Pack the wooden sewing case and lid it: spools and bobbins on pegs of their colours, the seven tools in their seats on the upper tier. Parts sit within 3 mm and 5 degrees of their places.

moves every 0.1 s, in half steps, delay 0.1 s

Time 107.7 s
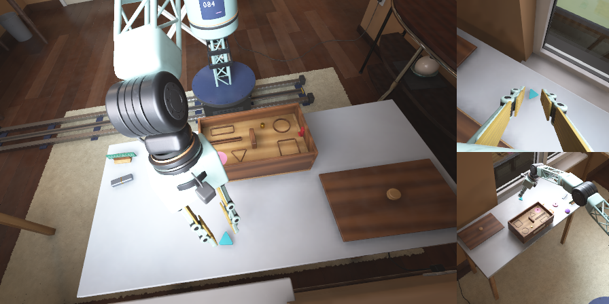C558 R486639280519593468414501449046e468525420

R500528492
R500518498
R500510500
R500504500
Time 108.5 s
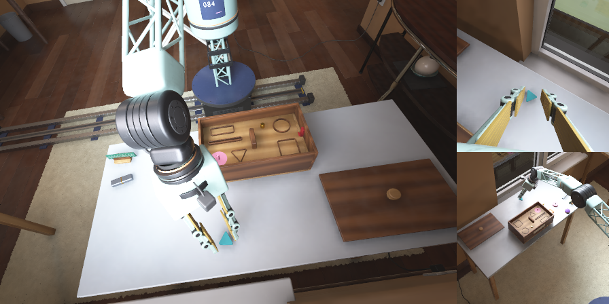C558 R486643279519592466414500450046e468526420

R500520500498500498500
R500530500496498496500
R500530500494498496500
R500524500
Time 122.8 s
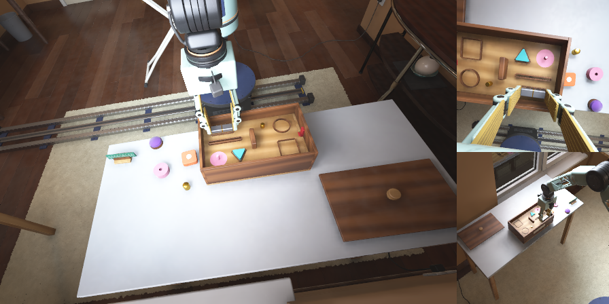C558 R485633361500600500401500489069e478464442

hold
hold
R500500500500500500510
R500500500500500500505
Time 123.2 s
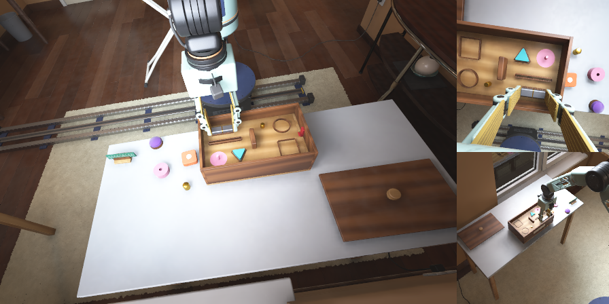C558 R485634361500600500401500489069e478464441

hold
hold
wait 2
R500490500
R500476500
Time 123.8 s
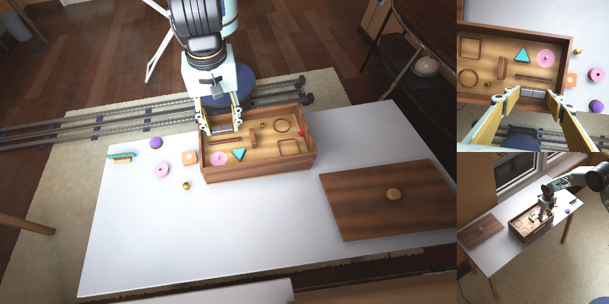C558 R485634361500600500401500489074e478464442

R498452500
R494438500
R474436501
R452444502502500500497
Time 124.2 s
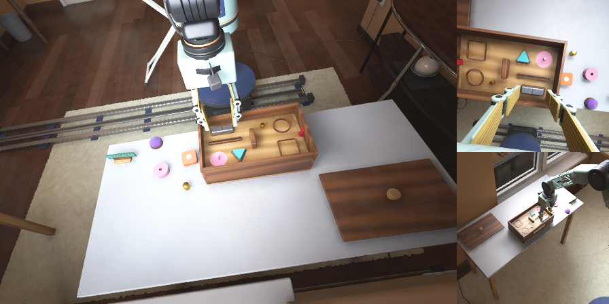C558 R485624361500600499401500489074e477456446

R422464504
R404478505502500500492
R392496505
R390508503500500500496
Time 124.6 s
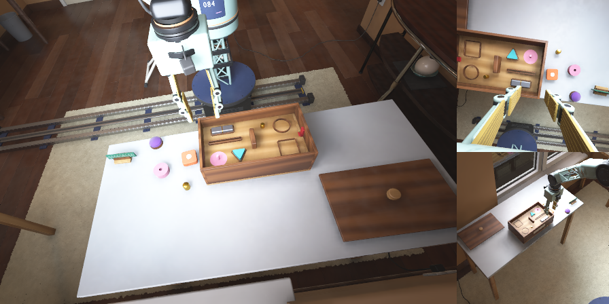C558 R465617362500600500401501489066e465453448

R392516503
R394524503
R396532505
R398538505
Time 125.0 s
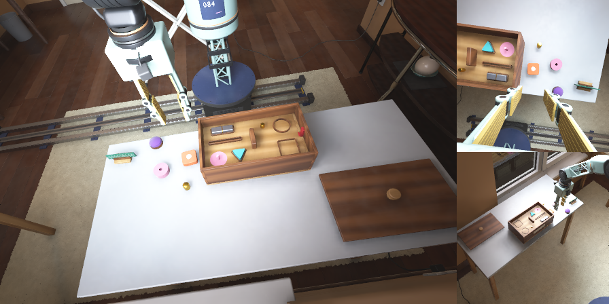C558 R446621362501600500401501488062e452456447

R402546505
R412552504
R432560503
R456556502
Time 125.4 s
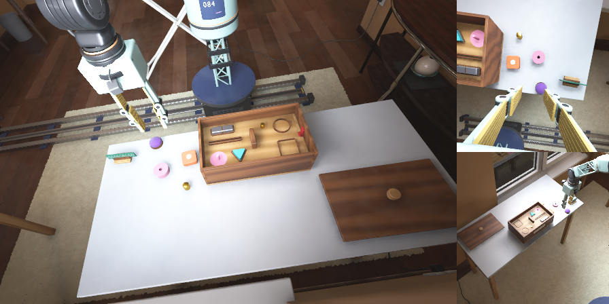C558 R427631363501600501401502489062e440463444

R480546501
R494534500
R500520500
R502514500
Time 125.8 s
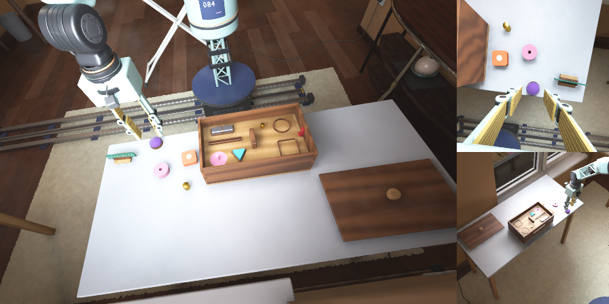C558 R423639364501600500401501488062e438468441

hold
hold
hold
R500506500
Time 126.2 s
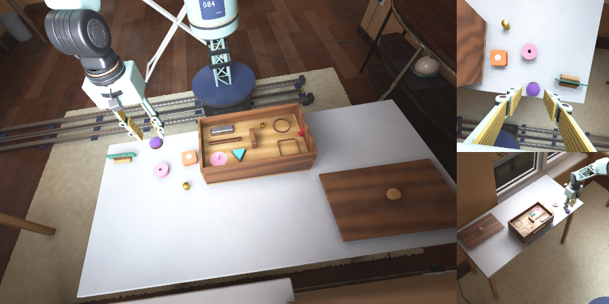C558 R423641364500600500401500489062e438469441

R500518500
R500530500
R500536498
R500536500
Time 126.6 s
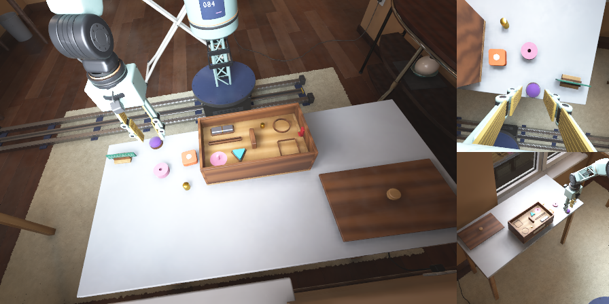C558 R423645363500600500401500489062e438472439

R500530500
R500518500
R500508500498500500479
R500504500
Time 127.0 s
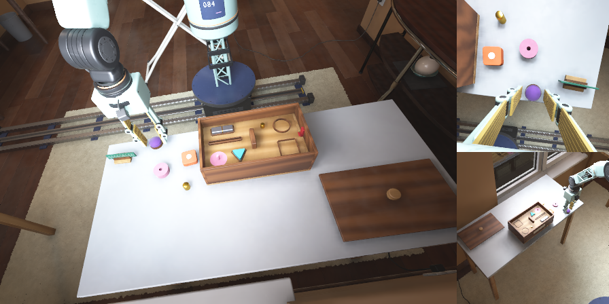C558 R423650363500600500401500489062e438475438

R498502500
hold
hold
hold
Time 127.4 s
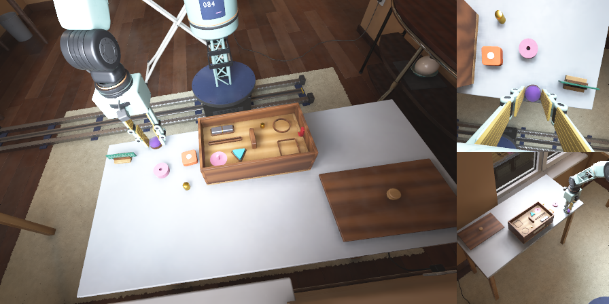C558 R423650363500600500401500489047e437475438

hold
R500502500502500500492
hold
hold
R502490500
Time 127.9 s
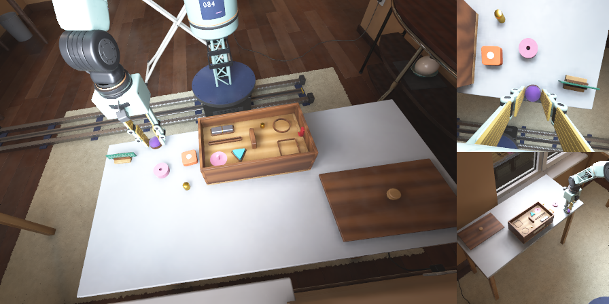C558 R422650363500600501401500489047e437476437

R504474502
R510448502
R522428499
R548418498
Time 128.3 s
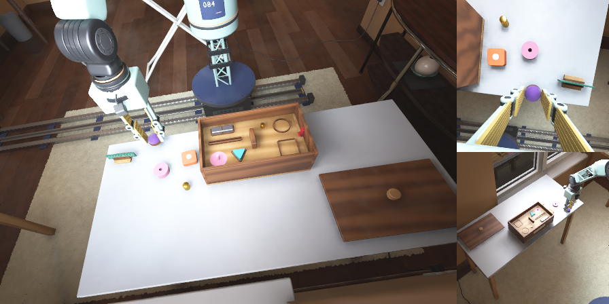C558 R425641363500600499401500489047e439468441

R572420498
R590432500
R598442499
R606454497
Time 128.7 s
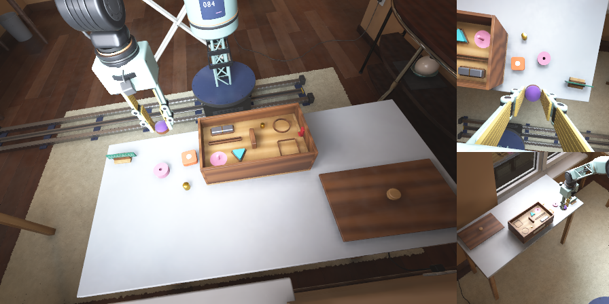C558 R442627363499600500401499489047e451458446

R610462499
R612470498
R612476498
R614482498
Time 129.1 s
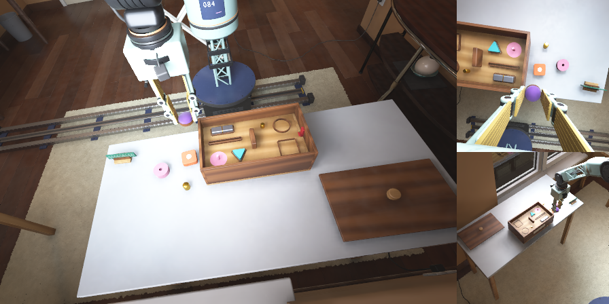C558 R467619363499600500401499489047e466453448

R614486498
R616490498
R616494498
R616498498
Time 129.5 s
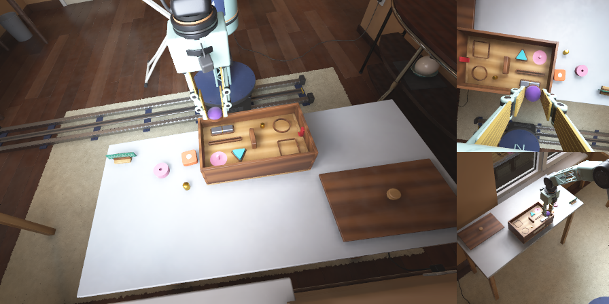C558 R488617363499600501401499489047e480453449

R616500498
R614506498
R614510498
R612516498
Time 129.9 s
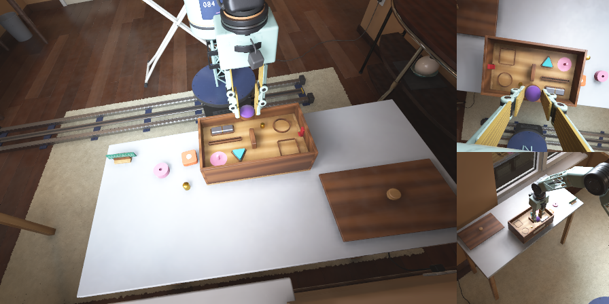C558 R512618362499600501401499489047e494456449

R610522499
R592534497
R570542499498500498500
R538540500
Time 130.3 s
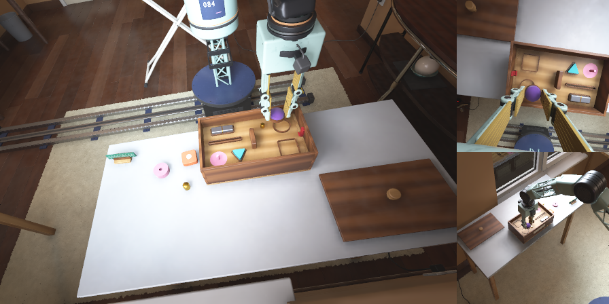C558 R531625362499600501401499489047e507463447

R514536501
R500524498
R498514498
R498506500
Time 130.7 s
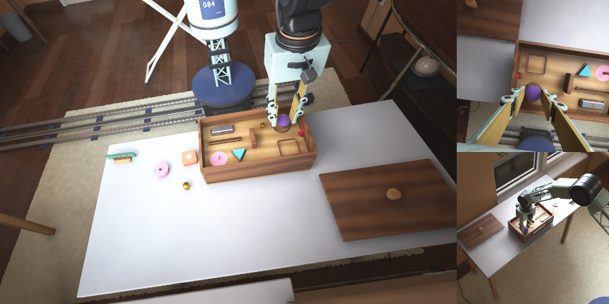C558 R533630362500600500401500489047e508466445

hold
hold
hold
R500506502
R500510502
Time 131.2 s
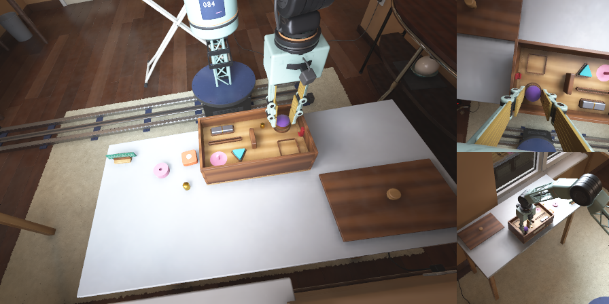C558 R533631362500600500401500489047e508467445

R500514500
R500512500
R500512500
R500508500
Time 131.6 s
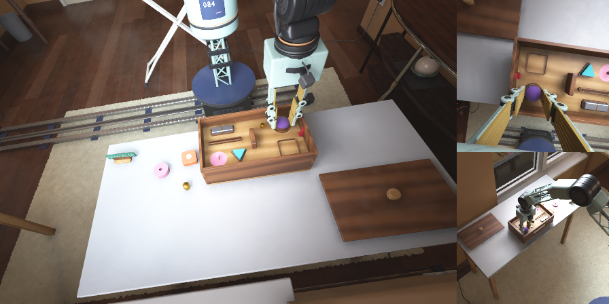C558 R533634362500600500401500489047e508468444

R500504500
hold
hold
R500500500500500500510
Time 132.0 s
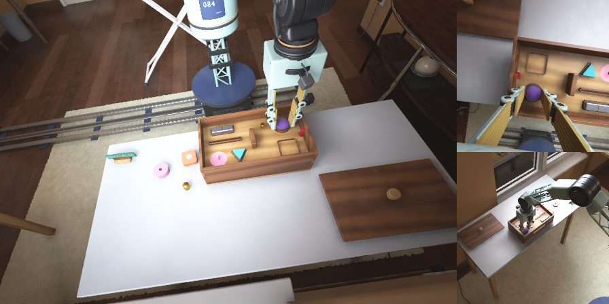C558 R533634362500600500401500489047e508468444

R500500500500500500505
hold
hold
hold
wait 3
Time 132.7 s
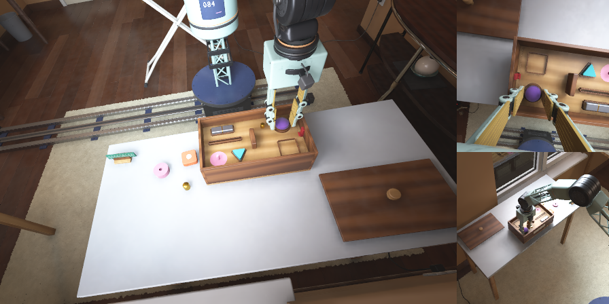C558 R533634362500600500401500489052e508468444

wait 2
R500488500
R500474500
R498454498
R492444494
R469444484
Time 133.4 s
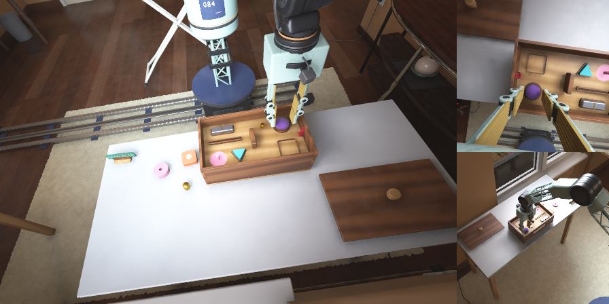C558 R532626362500600499401500489052e507464447

R444450471
R420462456
R407468449502500500494
R401474445
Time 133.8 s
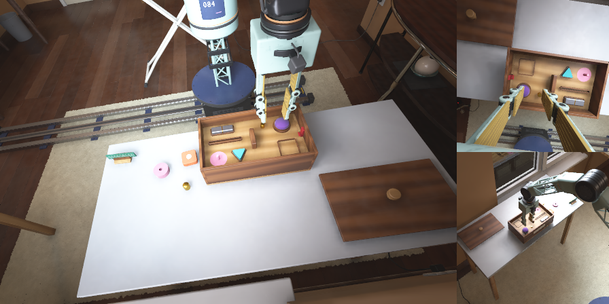C558 R518617354500600500401500489052e497461446

R401482445500500500488
R399488445
R399492445498500502496
R399498443
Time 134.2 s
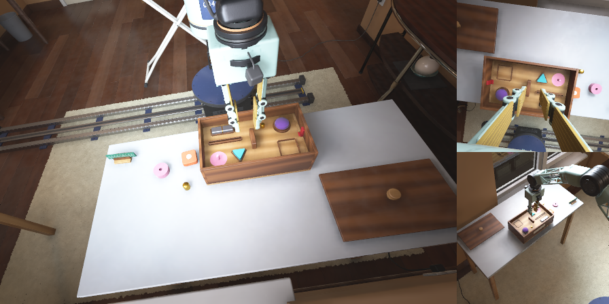C558 R500614344501600501401501488037e484466441

R399504445
R399512445
R401518445
R403530447
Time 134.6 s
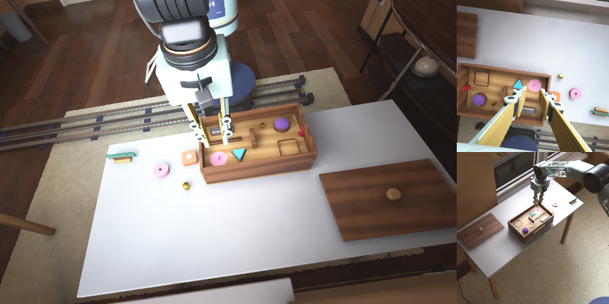C558 R479615333501600501401501488036e472476435

R407544449
R418562452
R430574459
R453582472
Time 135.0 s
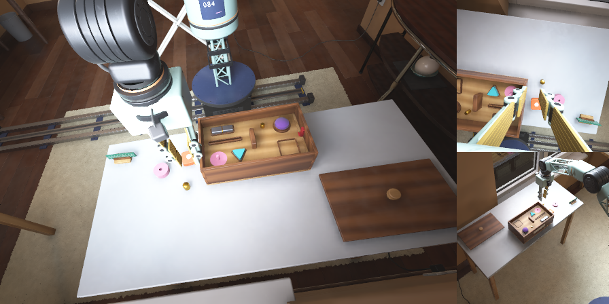C558 R459626321501600501401501488036e462493428

R473578485
R492562494
R498542498
R502524500
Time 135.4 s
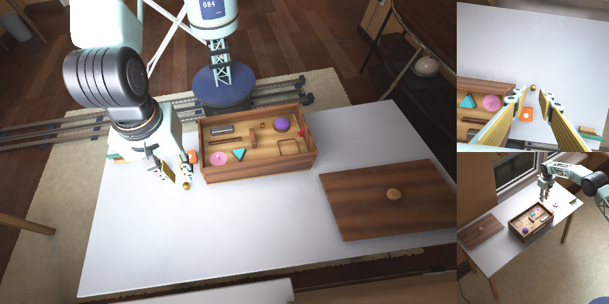C558 R456639320500600501401500488036e460502425

R502514500
hold
R500502500
hold
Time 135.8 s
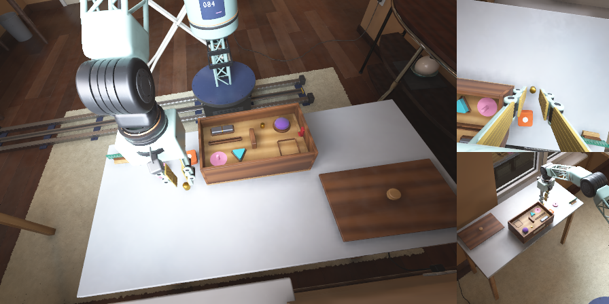C558 R456641319500600500401500488036e460503424

hold
R500508500
R500518500
R500532500
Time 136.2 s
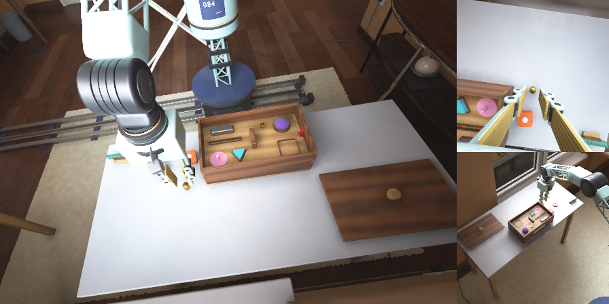C558 R456643319500600500401500488036e460504424

R500538500
R500536500
R500528498
R500516498
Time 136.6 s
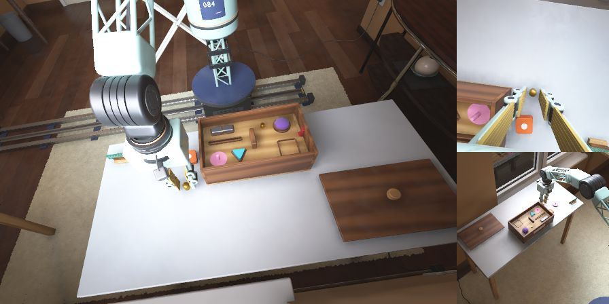C558 R456650319500600500401500488036e460509423

R500510500500500500478
R500506500
R500502500
R500502500
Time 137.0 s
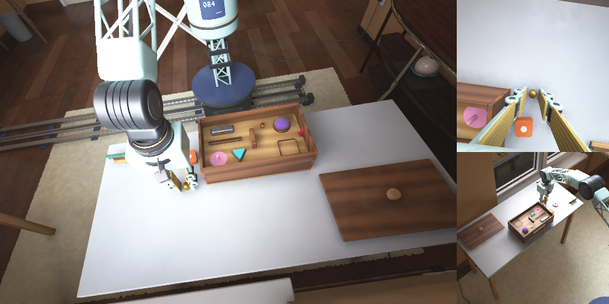C558 R456651319500600500401500488020e460510423

hold
hold
R500502500500500500491
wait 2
R500490500
R500474500
R502446502
